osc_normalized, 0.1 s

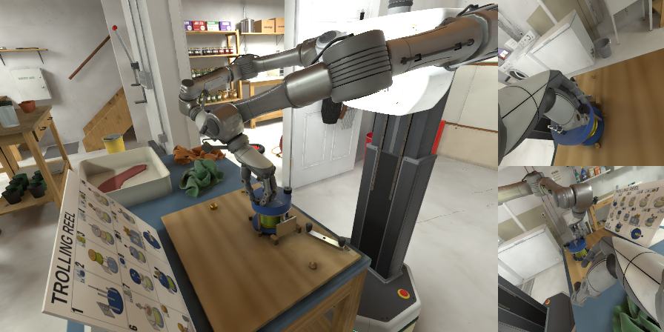R 537 -292 212, -71 41 -57, 50 87 0, 21, tips 15 24 122, 17 77 124, 7 47 80, -11 43 71. L 593 58 131, -1 0 -100, 56 -83 0, 20, tips 15 -32 135, 26 -69 135, 7 -69 135, -11 -45 62. Base. Camera 852 558 498, -39 -82 -43, -89 45 -4

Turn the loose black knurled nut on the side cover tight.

[0.000, 0.000, 0.000, 0.000, 0.000, 0.000, 0.59, 0.000, 0.000, 0.000, 0.000, 0.000, 0.000, 0.000, 0.000, 0.000, 0.000, 0.000, 0.000, 0.000, 0.006, 0.002, -0.002, -0.010, 0.277, 0.58, 0.000, 0.000, 0.000, 0.000, 0.000, 0.000, 0.000, -0.006, -0.002, 0.000, 0.000, 0.000, 0.000, 0.000, 0.000]
